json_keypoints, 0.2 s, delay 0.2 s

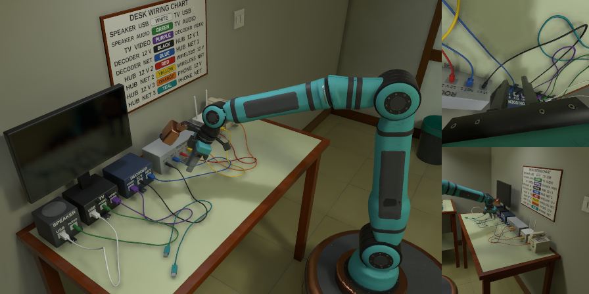R 735 -213 108, 46 3 -89, -9 100 -1, 27. Base. Camera 723 928 915, -8 -84 -54, -100 9 0
{"arm": {"points": [679.2, -217.5, 214.1, 736.6, -236.6, 107.9, 732.4, -190.0, 107.5]}, "base": [0.0, 0.0, 0.000]}

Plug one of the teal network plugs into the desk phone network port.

{"arm": {"points": [704.0, -124.5, 214.8, 761.3, -122.1, 106.8, 740.6, -80.2, 106.9]}, "base": [0.1, -0.1, 0.000]}
